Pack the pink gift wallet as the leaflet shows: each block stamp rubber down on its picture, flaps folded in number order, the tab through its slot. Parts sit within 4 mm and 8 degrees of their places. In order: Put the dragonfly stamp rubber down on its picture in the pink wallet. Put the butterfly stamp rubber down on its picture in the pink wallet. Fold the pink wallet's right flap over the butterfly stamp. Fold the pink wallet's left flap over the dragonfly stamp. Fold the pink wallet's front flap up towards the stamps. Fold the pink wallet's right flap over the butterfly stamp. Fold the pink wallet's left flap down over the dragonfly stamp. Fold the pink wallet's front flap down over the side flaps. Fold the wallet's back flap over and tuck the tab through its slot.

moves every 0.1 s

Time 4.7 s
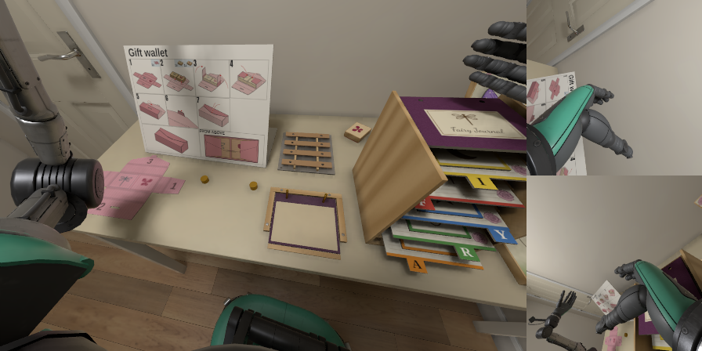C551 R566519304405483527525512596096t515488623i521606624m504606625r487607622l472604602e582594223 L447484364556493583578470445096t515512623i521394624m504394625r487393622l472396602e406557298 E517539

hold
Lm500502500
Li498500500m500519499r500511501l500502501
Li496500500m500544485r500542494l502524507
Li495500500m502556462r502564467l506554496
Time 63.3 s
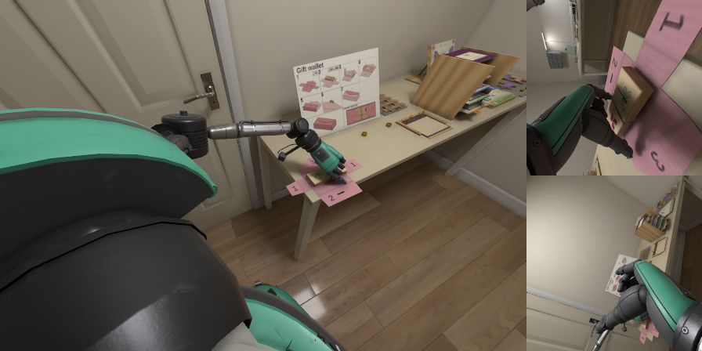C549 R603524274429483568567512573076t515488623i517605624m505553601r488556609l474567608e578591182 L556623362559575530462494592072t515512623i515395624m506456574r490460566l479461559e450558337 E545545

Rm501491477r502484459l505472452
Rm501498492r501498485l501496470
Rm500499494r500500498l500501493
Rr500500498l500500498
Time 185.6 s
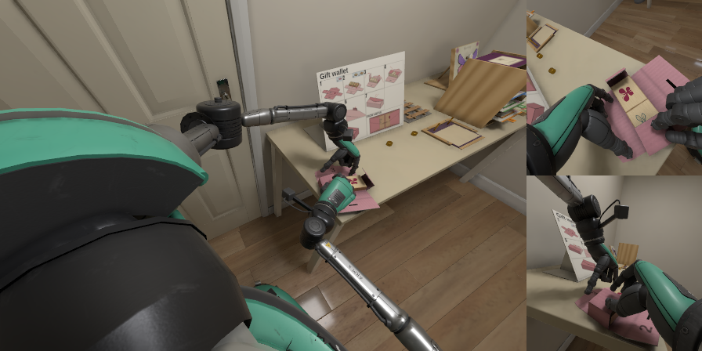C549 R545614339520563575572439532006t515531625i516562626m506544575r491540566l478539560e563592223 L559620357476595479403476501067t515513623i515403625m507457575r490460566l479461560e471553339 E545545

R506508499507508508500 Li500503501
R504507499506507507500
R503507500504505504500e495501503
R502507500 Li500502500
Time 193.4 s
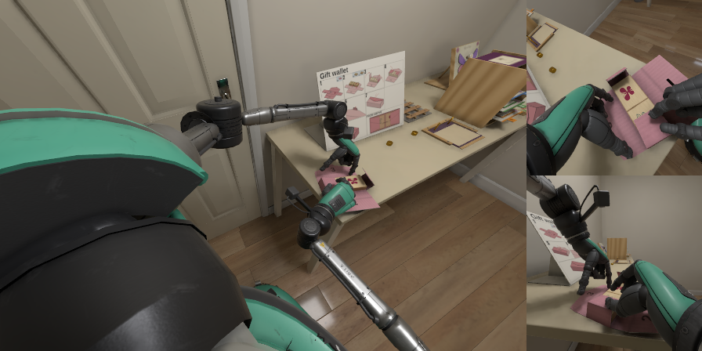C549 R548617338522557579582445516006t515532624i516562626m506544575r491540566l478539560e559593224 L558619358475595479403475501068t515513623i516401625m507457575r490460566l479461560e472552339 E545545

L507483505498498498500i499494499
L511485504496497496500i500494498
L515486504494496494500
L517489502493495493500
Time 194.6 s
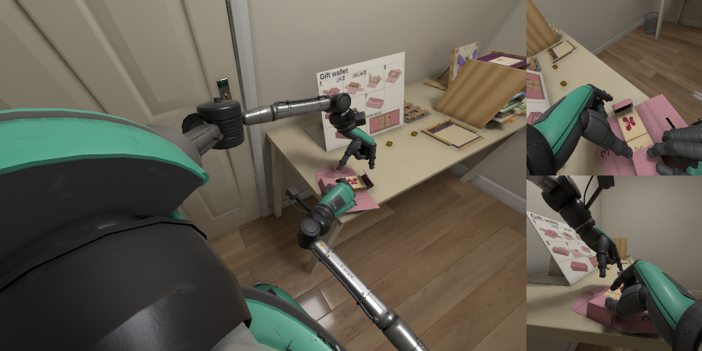C549 R548617339522557579582445516006t515532624i516562626m506544575r491540566l478539560e559594224 L569609352494592462401490492070t515513623i515399625m507457575r490460566l479461560e472553338 E545545

hold
hold
hold
hold
hold
L500501501
hold
hold
L500500501
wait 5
Rt492484502
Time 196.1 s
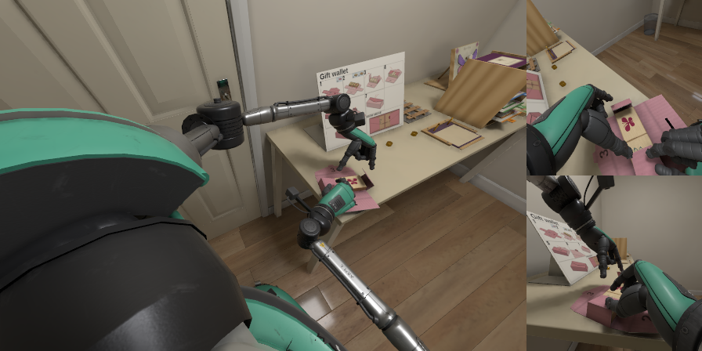C549 R548617339522557579582445517006t515532624i516562626m506544575r491540566l478539560e559594224 L569609352494592462401491492070t515513623i515399625m507457575r490460566l479461560e472553338 E545545

hold
hold
hold
hold
hold
Rt493483501
hold
hold
hold
Rt493482501
hold
hold
hold
Rt492482501
hold
hold
hold
Rt492483502
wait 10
L496501500
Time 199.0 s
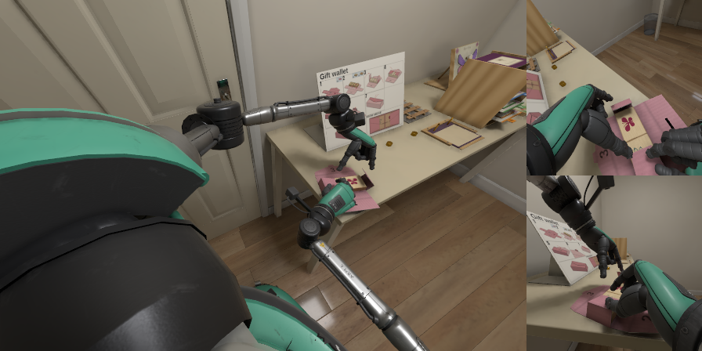C549 R548617339522557579582445517006t515532624i516562626m506544575r491540566l478539560e559594224 L569609352494592462401491492070t515513623i515399625m507457575r490460566l479461560e472553338 E545545

L492502499500499500500
R499506500 L489503498
L488504499
L488505499
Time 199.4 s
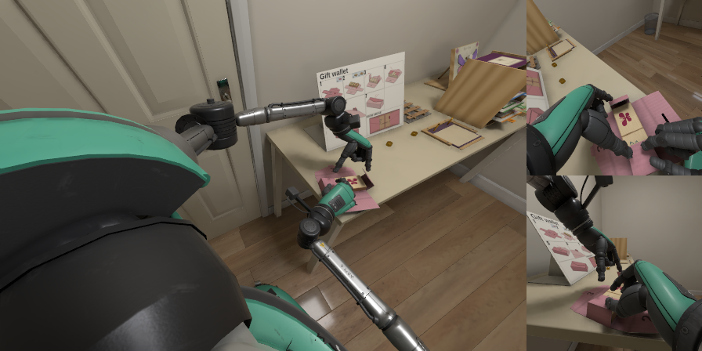C549 R548617339522557579582445517006t515532624i516562626m506544575r491540566l478539560e559594224 L566610351495592462401491491070t515513623i515399625m507457575r490460566l479461560e467554339 E545545

L489506500
L491506499
Rt493484502 L493506500
L495507500
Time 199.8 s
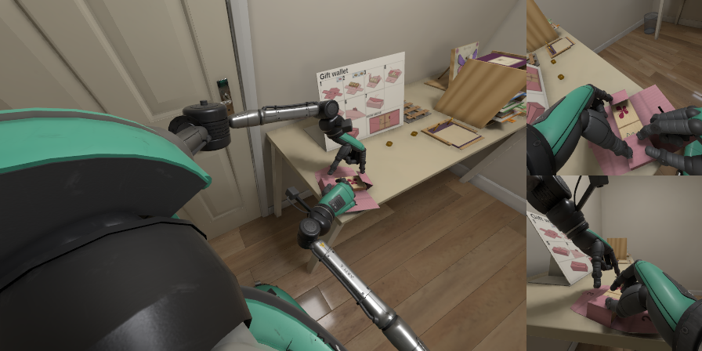C549 R548617339522557579582445517006t515532624i516562626m506544575r491540566l478539560e559594224 L562612351495592462401491491070t515513623i515399625m507457575r490460566l479461560e463555339 E545545

L496507500
L497507500
Rt493484501 L498505501
L499504501
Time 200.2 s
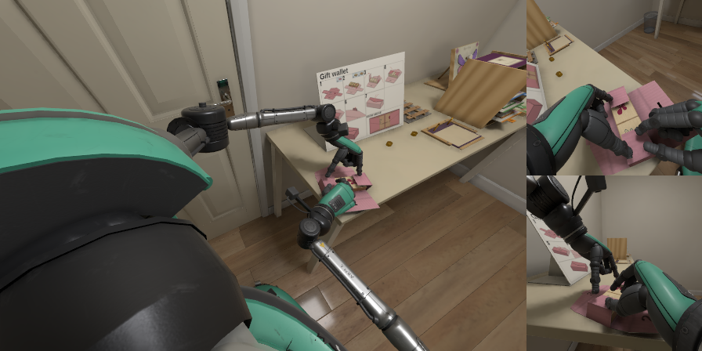C549 R548617338522557579582445517006t515532625i516562626m506544575r491540566l478539560e559594224 L561615351495592462401490491070t515513623i516399625m507457575r490460566l479461560e462556339 E545545

L500503501
hold
Rt493483501
hold
hold
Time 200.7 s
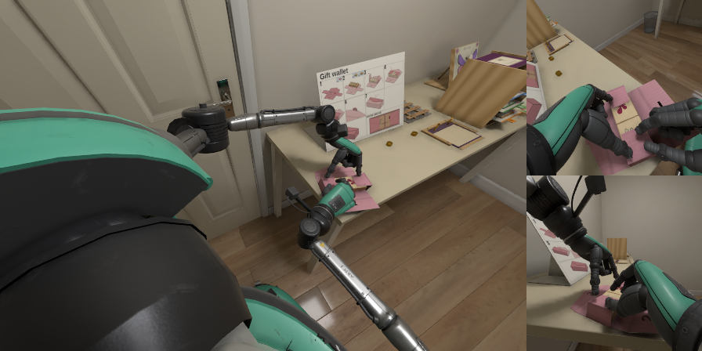C549 R548617338522557579582445517006t515532624i516562626m506544575r491540566l478539560e559594224 L560616351495592462401491491070t515513623i516399625m507457575r490460566l479461560e462556339 E545545

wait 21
Rt494484501
hold
hold
hold
hold
hold
hold
hold
hold
hold
hold
Rt494484502
hold
hold
hold
hold
hold
hold
hold
Rt494485502
hold
hold
hold
L501495501
L504491501
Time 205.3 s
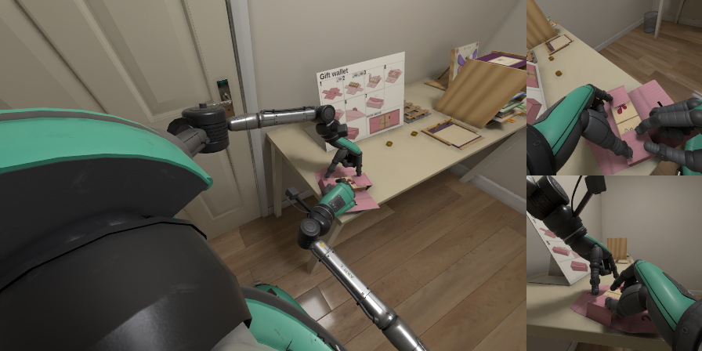C549 R548617338522557579582445517006t515532624i516562626m506544575r491540566l478539560e559594224 L561615351495592462401490491070t515513623i516399625m507457575r490460566l479461560e463556339 E545545

L508489502
L512492502
Rt494484502 L515496503
L518500502
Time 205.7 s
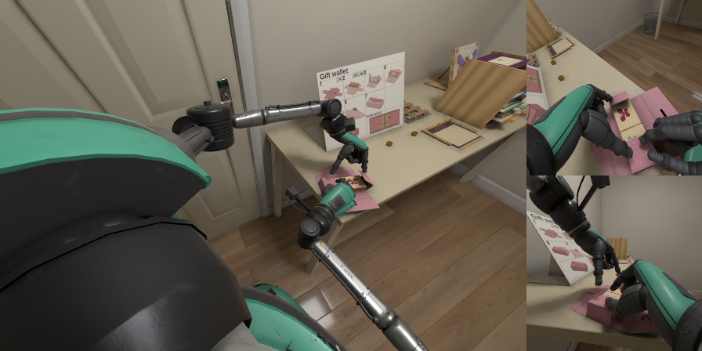C549 R548617338522557579582445517006t515532624i516562626m506544575r491540566l478539560e559594224 L565612351495592462401490491070t515513623i516399625m507457575r490460566l479461560e467555339 E545545

L516504503
L513508502
Rt494484501 L507509502
L502508501
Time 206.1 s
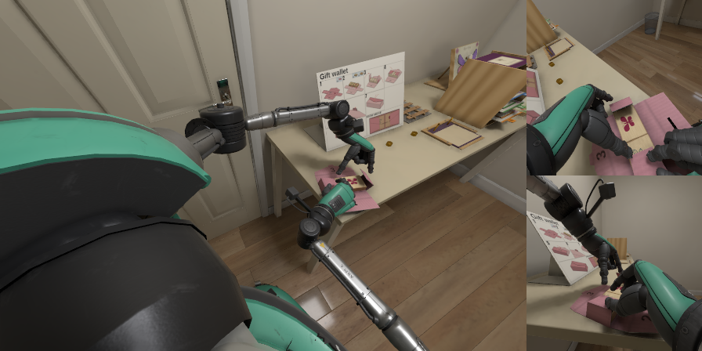C549 R548617338522557579582445517006t515532625i516562626m506544575r491540566l478539560e559594224 L570614352494592462401490491070t515513623i516399625m507457575r490460566l479461560e473556337 E545545

L496504501
L492501499e491497503
L490499499
L491499500
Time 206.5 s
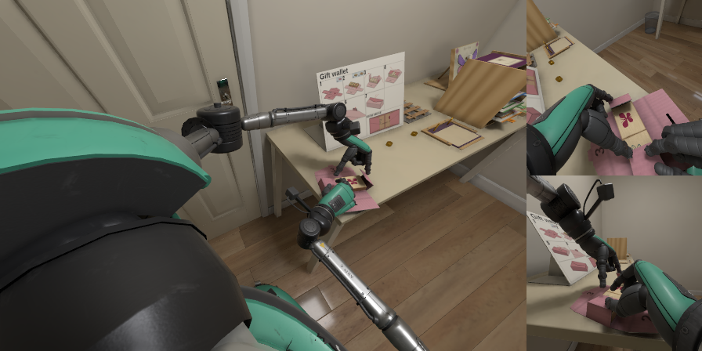C549 R548617338522557579582445517006t515532624i516562626m506544575r491540566l478539560e559593224 L568615352495592462401490491070t515513623i516399625m507457575r490460566l479461560e470555338 E545545

L492500499
L492501499
L494501500i499494498
L496501501
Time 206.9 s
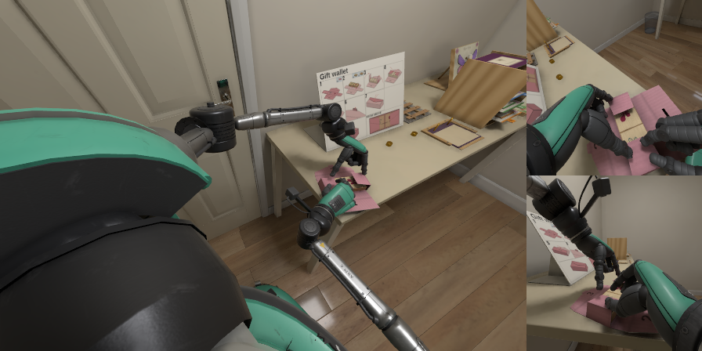C549 R548617338522557579582445517006t515532624i516562626m506544575r491540566l478539560e559594224 L565615351495592462401491491070t515513623i516398625m507457575r490460566l479461560e467555339 E545545

L498502500i499494498
Li500498499
Li500501500
Rt494483501
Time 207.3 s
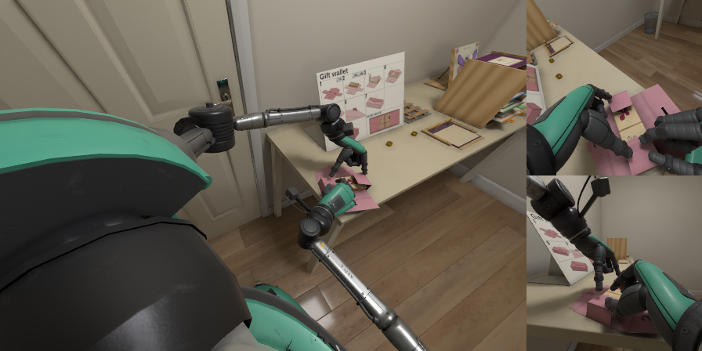C549 R548617338522557579582445517006t515532624i516562626m506544575r491540566l478539560e559594224 L564615351495592462401491491072t515512623i515395624m507457575r490460566l479461560e466556339 E545545

hold
hold
hold
Li500496498
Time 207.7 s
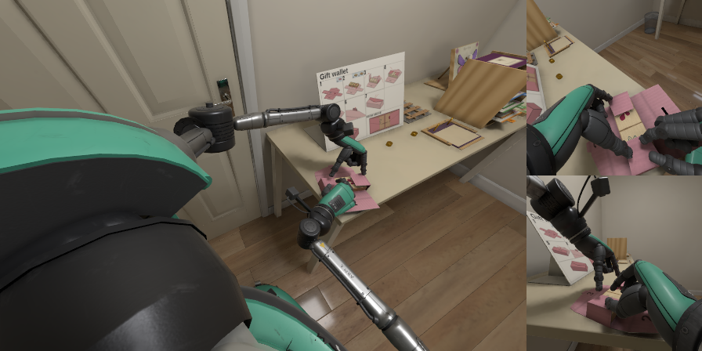C549 R548617338522557579582445517006t516532624i516562626m506544575r491540566l478539560e559594224 L564615351495592462401491491070t515513623i515397625m507457575r490460566l479461560e466556339 E545545

Li500495498
hold
Rt493484502 Li501495498
Li501495498
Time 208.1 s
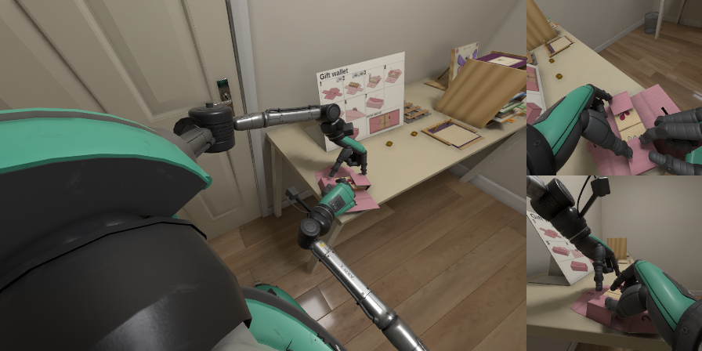C549 R548617338522557579582445517006t516532624i516562626m506544575r491540566l478539560e559594224 L564615351495592462401491491071t515513623i515396624m507457575r490460566l479461560e466556339 E545545

hold
Li500495498
hold
hold
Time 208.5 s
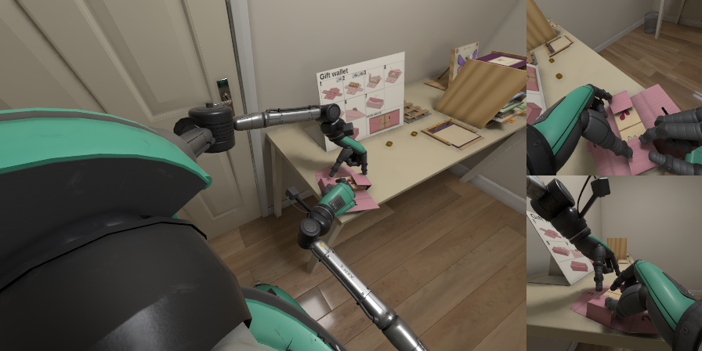C549 R548617338522557579582445517006t515532624i516562626m506544575r491540566l478539560e559594224 L564615351495592462401491491072t515513623i516394623m507457575r490460566l479461560e466556339 E545545

Rt494485502
hold
Li500498499
hold
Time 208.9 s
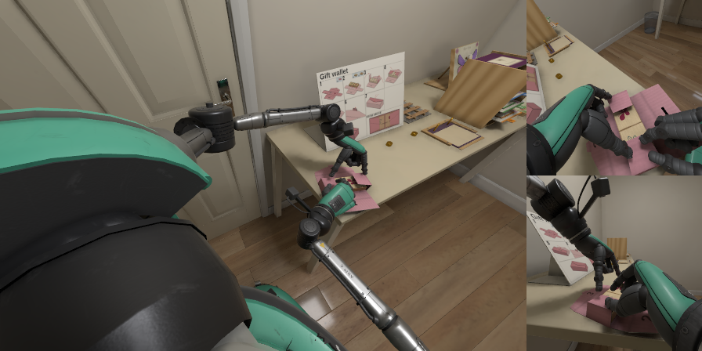C549 R548617338522557579582445517006t515532625i516562626m506544575r491540566l478539560e559594224 L564615351495592462401491491073t515513623i515393623m507457575r490460566l479461560e466556339 E545545

Li500499499
L500501501
L500502501
Rt493484501 L499503501
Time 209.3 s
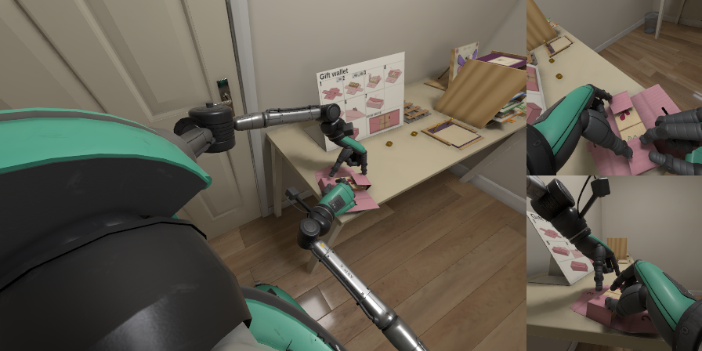C549 R548617338522557579582445517006t516532625i516562626m506544575r491540566l478539560e559594224 L564615351495592462401491491072t515513623i516395624m507457575r490460566l479461560e466556339 E545545

L499503500
L498502500
L497502500i499496498
L496502500
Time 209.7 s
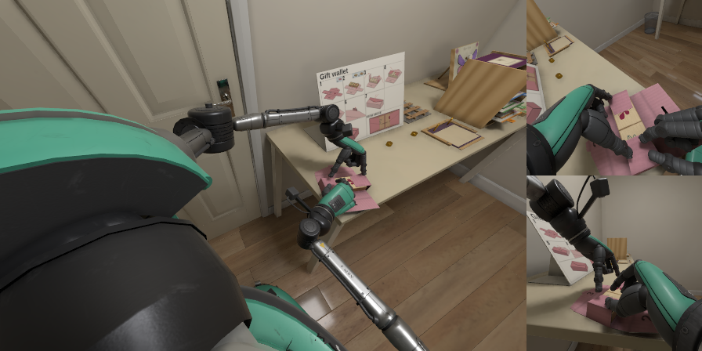C549 R548617338522557579582445517006t515532624i516562626m506544575r491540566l478539560e559594224 L564616351495592462401491491072t515513623i516394624m507457575r490460566l479461560e466556339 E545545

L495502500i499496498
L496501500
L497501500i499497498
L498502500499500499500
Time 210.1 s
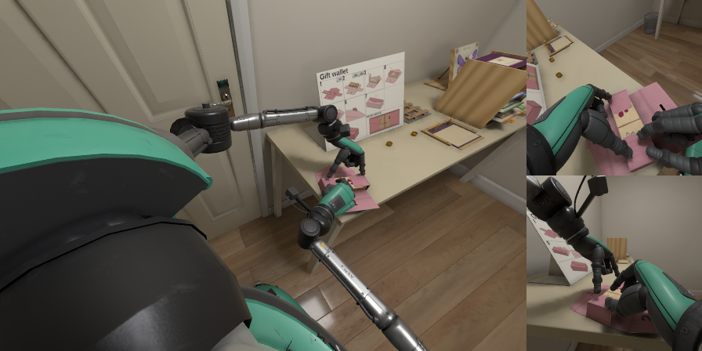C549 R548617339522557579582445517006t515532624i516562626m506544575r491540566l478539560e559594224 L562616351495592462401491491073t515513623i515393623m507457575r490460566l479461560e464556339 E545545

L498504500498499497500
L498505500497497495500i500496498
L498506500496497494500
L498505500497497494500
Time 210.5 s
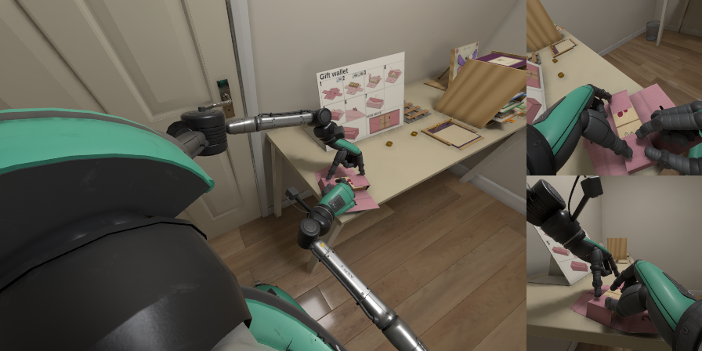C549 R548617339522557579582445517006t515532624i516562626m506544575r491540566l478539560e559594224 L562617351503591459401498488073t515513623i515392623m507457575r490460566l479461560e461558338 E545545

L499505500497498495500
R500506500 L499503500498498497500
hold
L499503500
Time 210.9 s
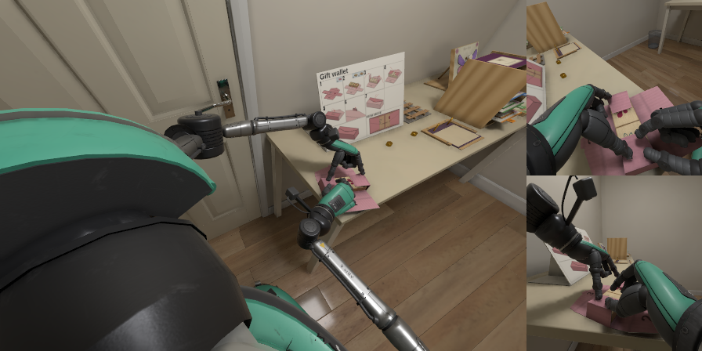C549 R548617338522557579582445517006t515532624i516562626m506544575r491540566l478539560e559594224 L562617351508590457401502486073t515513623i515392623m507457575r490460566l479461560e459559338 E545545

L499503500500500500500t501499501
hold
Lt501498501
L499504499500501500500
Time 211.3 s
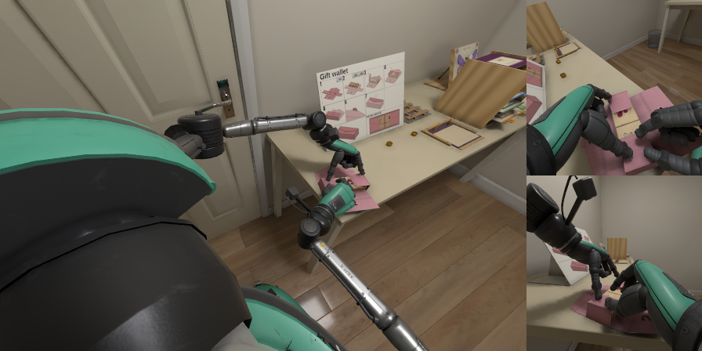C549 R548617338522557579582445517006t515532624i516562626m506544575r491540566l478539560e559594224 L562617351508590457401502486073t515513623i515392623m507457575r490460566l479461560e459559338 E545545

L499504499500502501500
L499505499
R500504500499499499500 L499505500499501501500
R500497499498499498500
